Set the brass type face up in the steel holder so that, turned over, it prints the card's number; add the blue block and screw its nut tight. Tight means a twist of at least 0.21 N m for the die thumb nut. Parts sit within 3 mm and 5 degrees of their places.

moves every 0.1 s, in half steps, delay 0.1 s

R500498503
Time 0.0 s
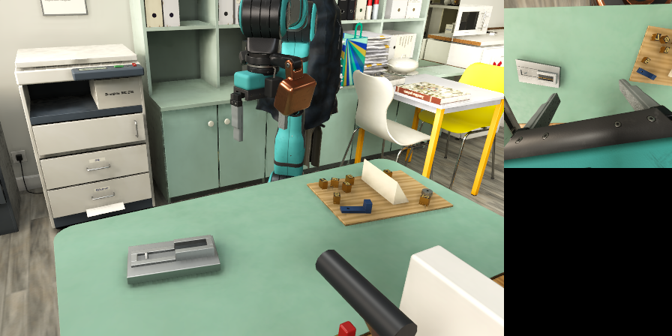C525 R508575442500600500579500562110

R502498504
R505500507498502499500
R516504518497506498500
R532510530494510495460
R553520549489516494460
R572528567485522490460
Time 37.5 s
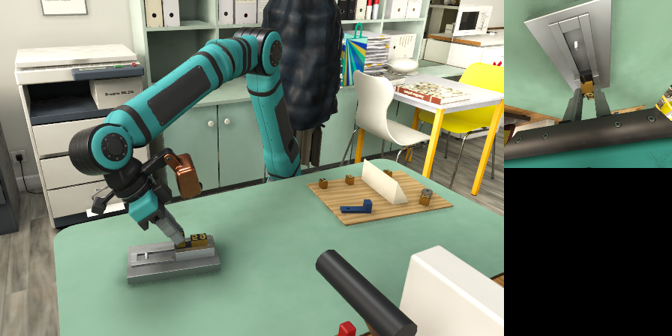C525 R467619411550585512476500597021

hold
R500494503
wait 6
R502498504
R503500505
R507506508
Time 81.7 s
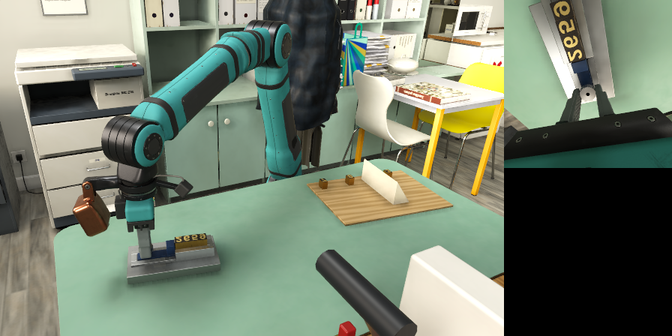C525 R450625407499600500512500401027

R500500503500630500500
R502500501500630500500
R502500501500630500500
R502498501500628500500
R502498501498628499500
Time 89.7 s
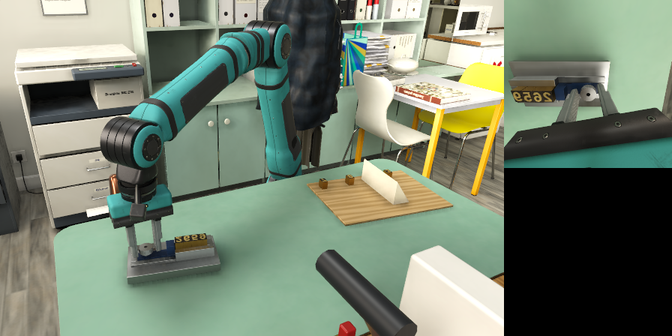C525 R451625407500600501417501445035

R500498503497370500500
R500496503500370500500
R500496503500370500500
R500498503500370500500
R500498503498370499500
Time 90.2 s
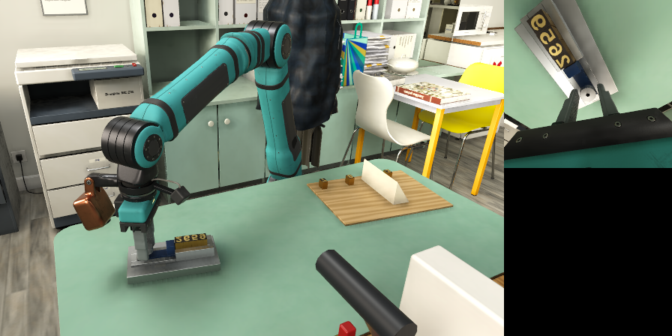C525 R451625407500600501507501400035

R500496503498372499500
R499496502500374500500
R500496503499376502500
R500498503500376500500
R500496503498378499500
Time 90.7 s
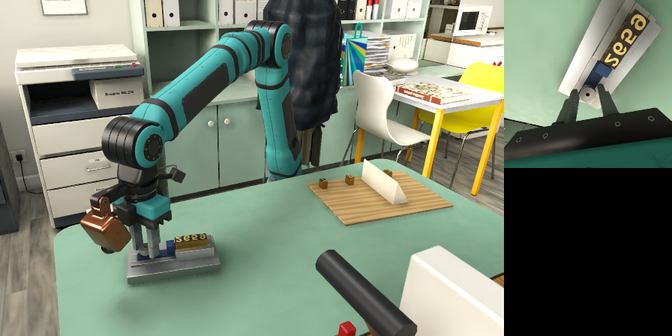C525 R451625407499600500589501454035

R499498502498378499500
R500496503498376499500
R500496503500376500500
R500496503500376500500
R500498503500378500500
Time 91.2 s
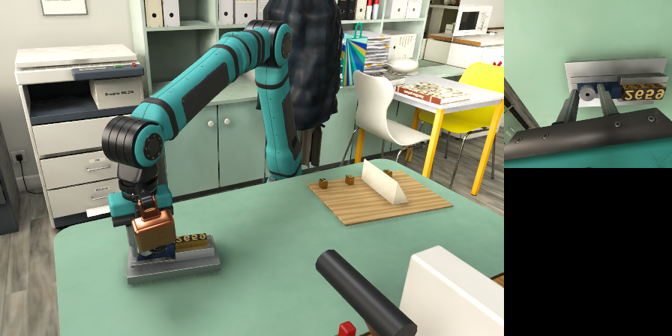C525 R451625407500600500587500550035

R500498503500376500500
R500496503500376500500
R500496503500376500500
R500496503500378500500
R500498503500384500500
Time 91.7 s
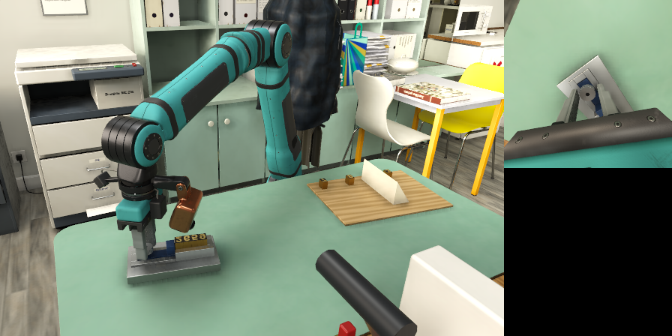C525 R451625407500600499505501600035

R499498502500400500500
R499498502500436500483
R500496503500492500500
R502496501500548500500
R500496503500594500500
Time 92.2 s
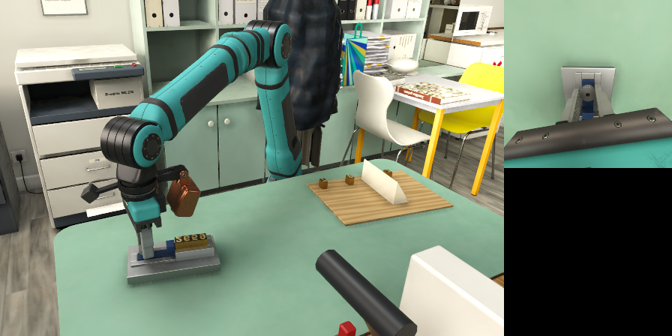C525 R451625407500600500457501590026

R500496503500618500500
R500496503500628500500
R500496503500630500500
R500496503500630500500
R500496503500630500500
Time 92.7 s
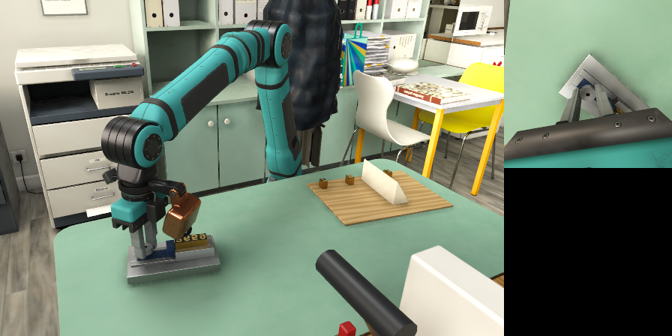C525 R451625407500600500548500588026

R500496503500630500500
R500496503500630500500
R500496503500630500500
R500498503500630500500
R500498503500630500500
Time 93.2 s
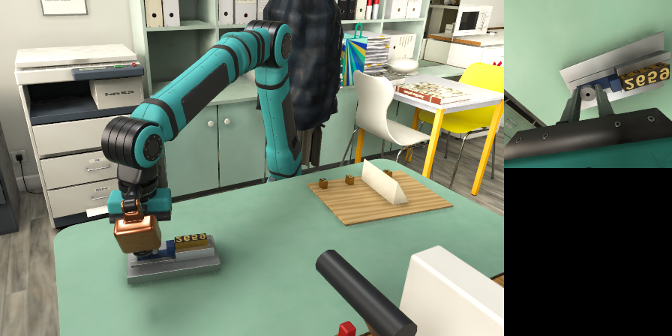C525 R451625407500600500600500502026

R500498503500628500500
R500498503500628500500
R500498503500630500500
R500498503499630502500
R500498503499630502500
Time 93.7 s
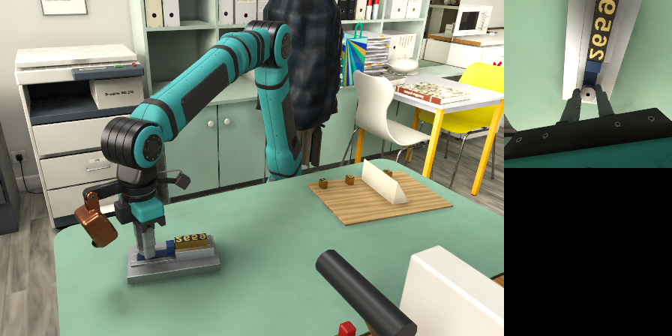C525 R451625407500600500552500414026

R500498503500630500500
R500498503500630500500
R500498503500630500500
R500498503500630500500
R500498503500630500500
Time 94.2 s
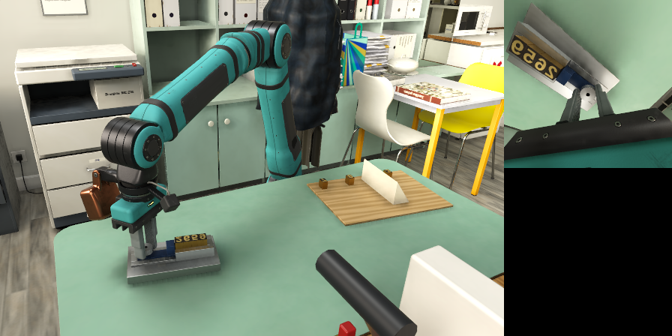C525 R451626407500600500452500413026

R500498503500630500500
R500498503500628500500
R500498503500622500500
R500498503500602500500
R500498503500576500500
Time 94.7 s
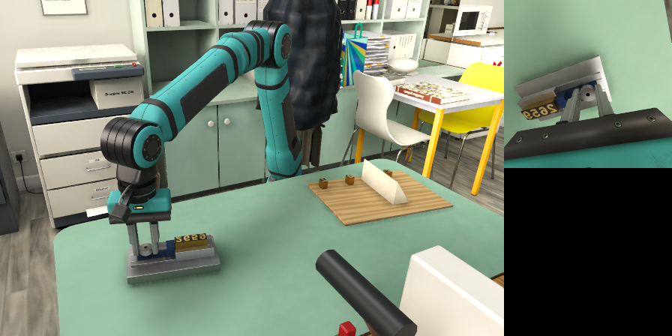C525 R451626407500600500400500495026

R500498503500542500500
hold
hold
hold
R500498503500474500510
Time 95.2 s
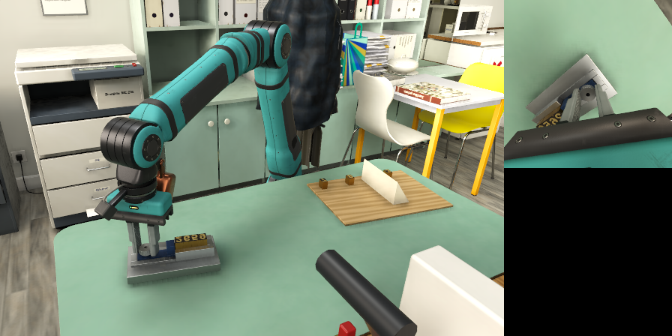C525 R451626407500600500402500521026

R500496503500444500509
R500496503500410500500
R500496503500388500500
R500496503500374500500
R500498503500370500500
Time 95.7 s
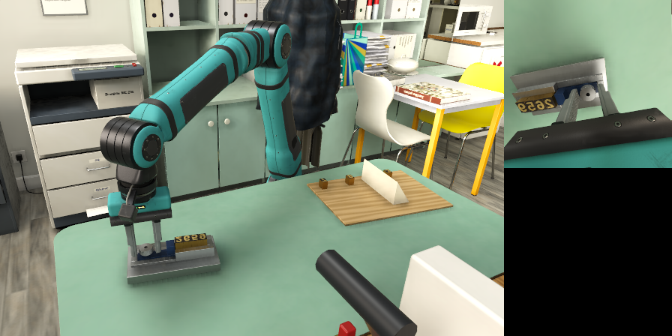C525 R451625407501600500407501462035

R500498503499370502500
R500496503499370502500
R500496503500370500500
R502496501500370500500
R502498501500372500500
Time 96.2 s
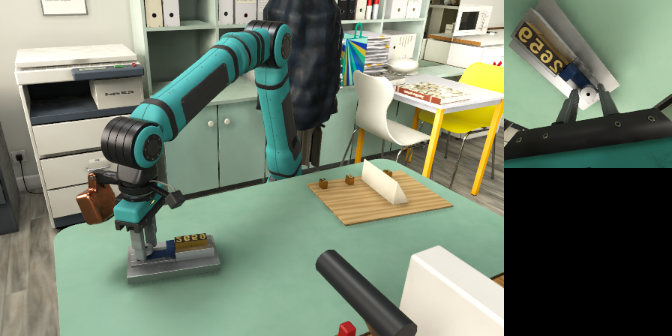C525 R451625407500600501487501401035

R500496503498374499500
R500496503498376499500
R500496503498376499500
R500498503499376502500
R500498503499376502500
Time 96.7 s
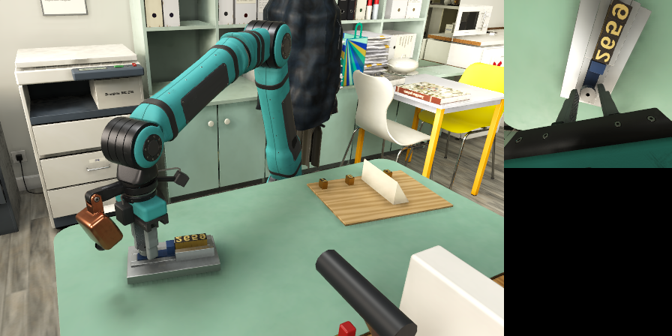C525 R451625407500600500578500437035

R500498503500378500500
R500496503500378500500
R500496503500376500500
R500496503498376499500
R500496503501376498500
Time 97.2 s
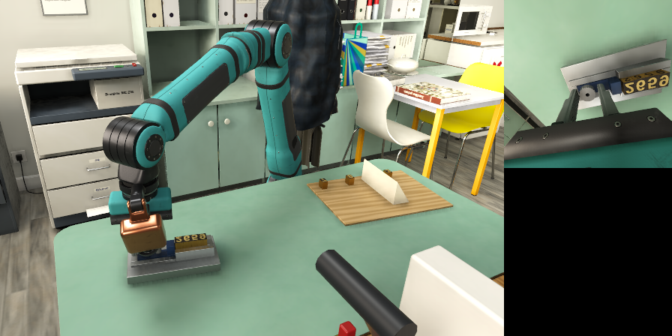C525 R451625407499600500595501531035

R499498502501376498500
R499498502500376500500
R500498503500378500500
R500496503500378500500
R502496501500376500500
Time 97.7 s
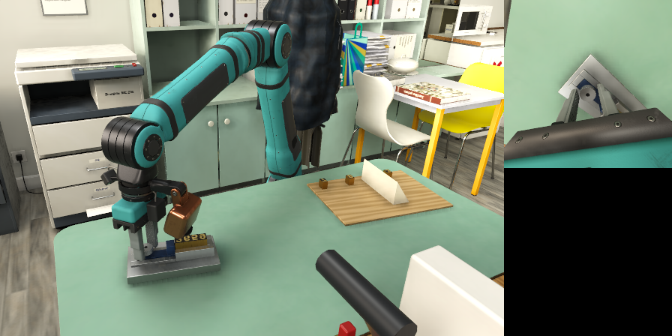C525 R451626407500600500526500597035

R500496503500382500500
R500496503500398500500
R500496503500430500482
R500498503500486500500
R500498503500544500500
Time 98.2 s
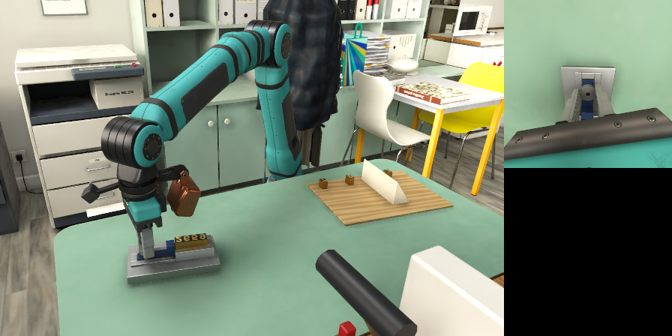C525 R451625407500600500450500587027

R500498503500590500500
R500498503500616500500
R500498503500628500500
R500498503500630500500
R500498503500630500500
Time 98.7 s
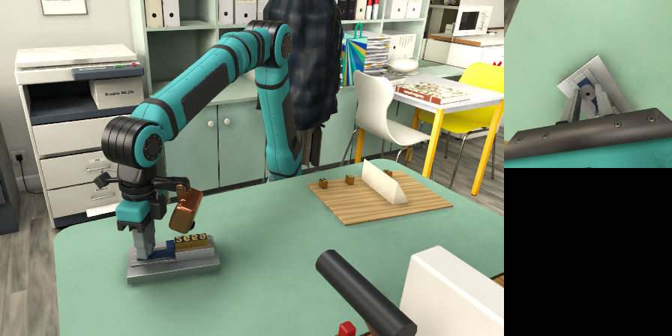C525 R451625407500600500526500597027

R500498503500628500500
R500498503500630500500
R500498503500630500500
R500498503500630500500
R500498503500630500500
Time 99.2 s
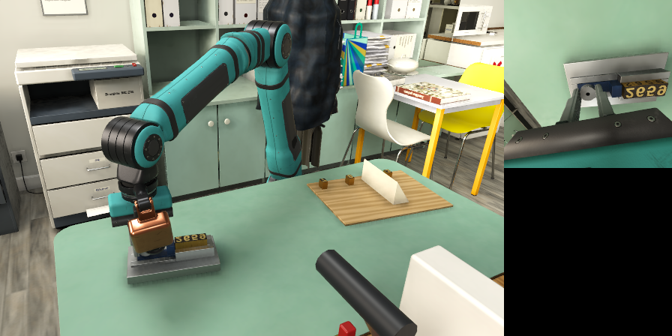C525 R451625407500600500597500526027

R500498503500630500500
R502498504500630500500
R502498504500628500500
R502498504500628500500
R502498504500630500500
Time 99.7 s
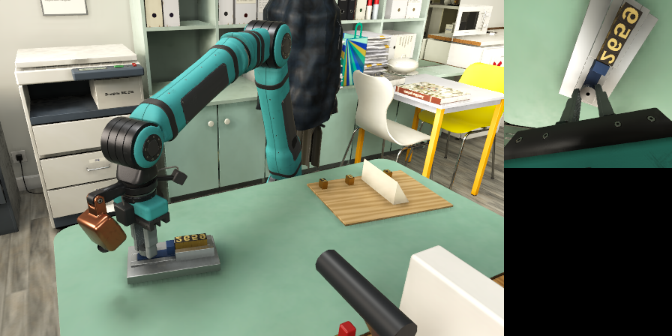C525 R450625407500600500571500430027

R502498504500630500500
R502498504500630500500
R502498504500630500500
R502498504500630500500
R503498502500630500500
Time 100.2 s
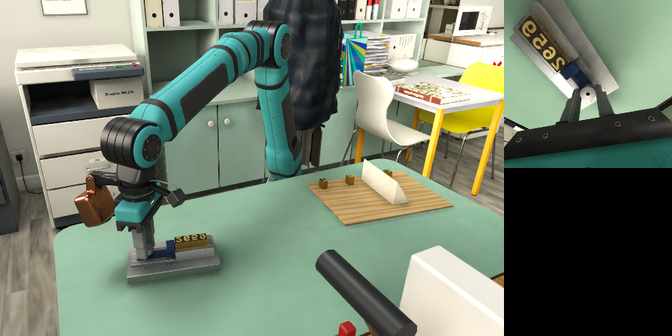C525 R450625407500600500474500403027

R503498502500628500500
R503500502500628500500
R502500501500630500500
R502500501500624500500
R502500501500606500500
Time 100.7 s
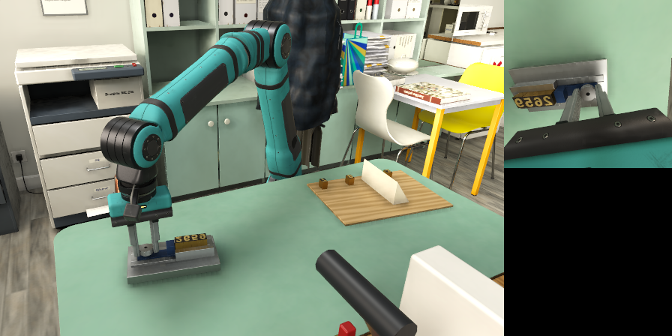C525 R451626407500600500403500474027

R502498501500578500500
R502498501500544500500
hold
hold
R502498501500500500500
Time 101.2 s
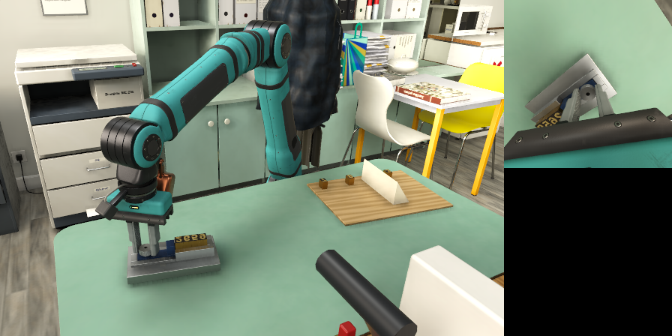C525 R451626407500600500402500519027

hold
R502498501500492500510
R502498501500468500508
R502498501500438500500
R500498503500408500500
R499498504500388500500
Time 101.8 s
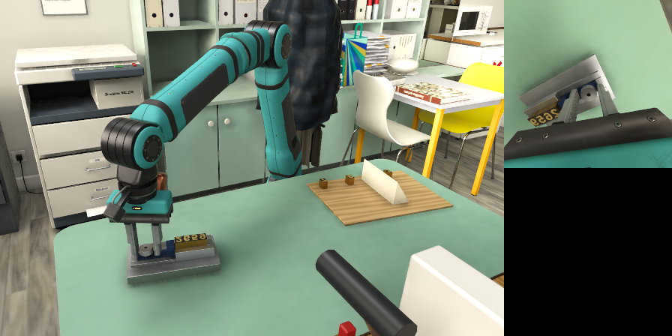C525 R451626407500600500400500495035

R500498503500378500500
R500496503500376500500
R500496503499376502500
R500496503499376502500
R500498503500376500500
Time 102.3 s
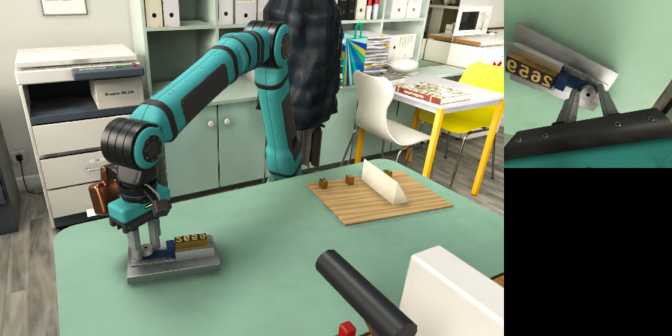C525 R451626407500600501449501414035

R500498503500376500500
R499498502500376500500
R500496503498376499500
R500496503498376499500
R500496503498376499500
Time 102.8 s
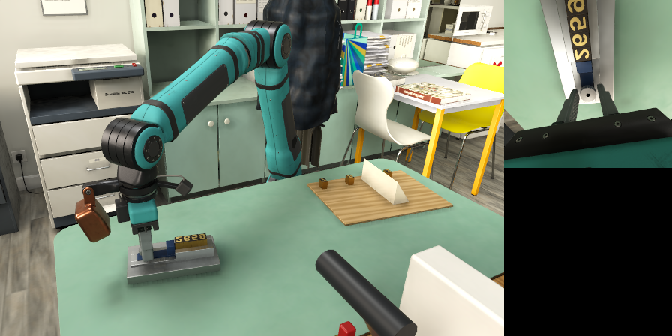C525 R451626407500600501545501411035

R500496503499376502500
R500496503500376500500
R500498503500376500500
R499498502500376500500
R499498502498378499500
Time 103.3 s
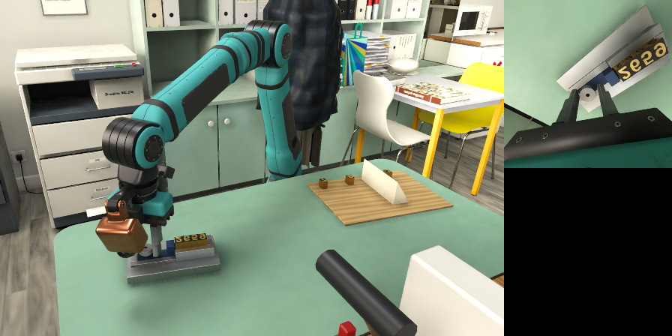C525 R451626407499600500599501490035

R500496503498378499500
R500496503500376500500
R502496501500376500500
R502496501500376500500
R500498503500376500500
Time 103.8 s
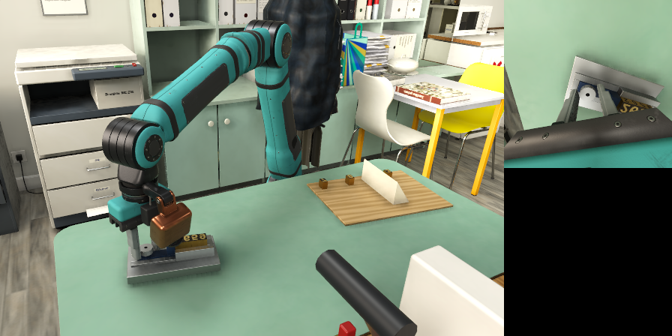C525 R451626407500600499562501578035

R500498503500376500500
R500496503500376500500
R500496503501380498500
R500496503500394500500
R500498503500420500483
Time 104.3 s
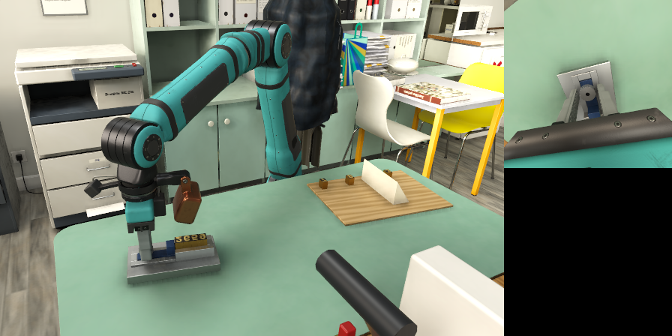C525 R451626407501600500469501595035

R500498503500476500500
R500498503502532501500
R499498502502582501500
R499498502500612500500
R500498503500626500500
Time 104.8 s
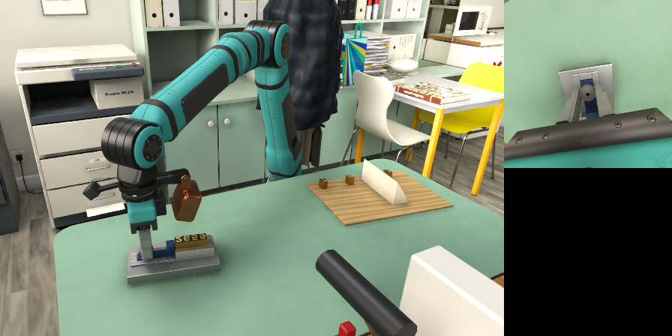C525 R451626407500600500478500597026

R500498503500630500500
R500498503500630500500
R500498503500630500500
R500498503500630500500
R500498503500630500500
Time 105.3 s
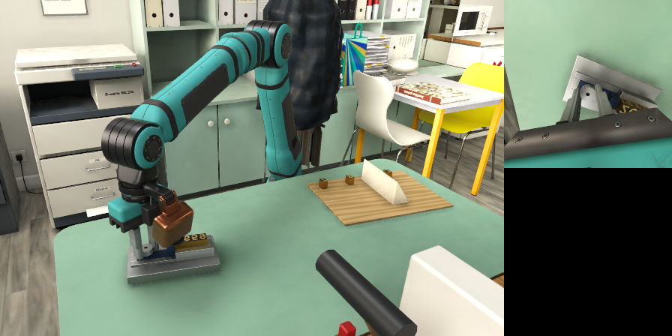C525 R451626407500600500573500568026

R499498504500630500500
R499498504500630500500
R499498504500630500500
R502498504500630500500
R502498504500628500500
